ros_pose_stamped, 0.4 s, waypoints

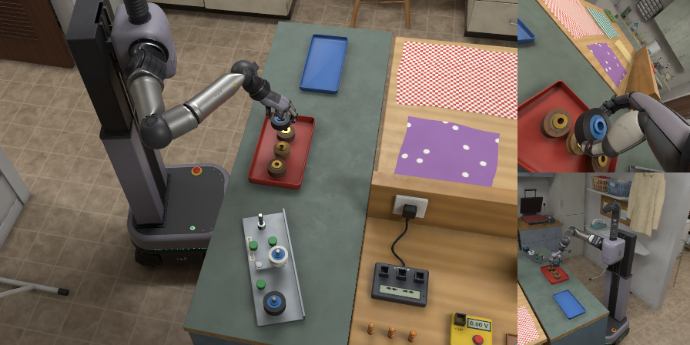R 461 -259 1029, 0 0 -100, 96 -28 0, 51, tips 13 6 105, 20 70 106, 5 71 105, -9 36 48. Base. Camera 485 -1467 2381, -5 60 -80, 100 0 -7
pose: {position: {x: 0.4613, y: -0.2594, z: 1.0292}, orientation: {x: -0.800, y: -0.600, z: -0.001, w: 0.000}}
gripper: {position: 0.0515}
thumb: {thumb_x: 0.0125, thumb_y: 0.0061, thumb_z: 0.1046}
index: {index_x: 0.0196, index_y: 0.0698, index_z: 0.1056}
middle: {middle_x: 0.0052, middle_y: 0.0706, middle_z: 0.1053}
ring: {ring_x: -0.0088, ring_y: 0.0359, ring_z: 0.0475}
base: {forward: 0.0000, left: 0.0000, turn_left: 0.000}

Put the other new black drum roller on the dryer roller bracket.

pose: {position: {x: 0.4611, y: -0.2605, z: 1.0293}, orientation: {x: -0.800, y: -0.601, z: -0.001, w: 0.001}}
gripper: {position: 0.0363}
thumb: {thumb_x: 0.0133, thumb_y: 0.0206, thumb_z: 0.1036}
index: {index_x: 0.0189, index_y: 0.0635, index_z: 0.1053}
middle: {middle_x: 0.0052, middle_y: 0.0621, middle_z: 0.1034}
ring: {ring_x: -0.0088, ring_y: 0.0359, ring_z: 0.0474}
base: {forward: -0.0220, left: -0.1151, turn_left: 0.005}
